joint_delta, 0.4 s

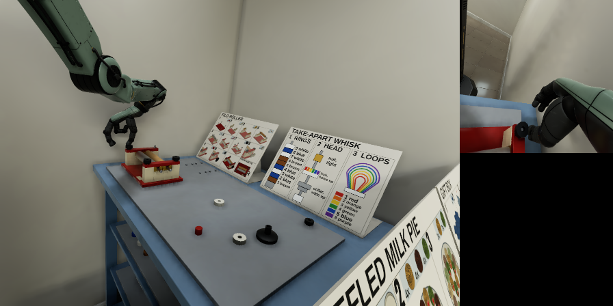R joints -38 38 54 36 -102 -105, 453 440 116, 0 2 -100, -84 54 1, 42, tips 16 31 147, 30 93 150, 8 93 150, -13 48 80. Torso joints 840. Base. Camera 123 -541 370, 68 69 -25, 73 -68 13

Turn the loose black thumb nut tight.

R505443598504464522516t503484501i500500500r500500500 B500500499
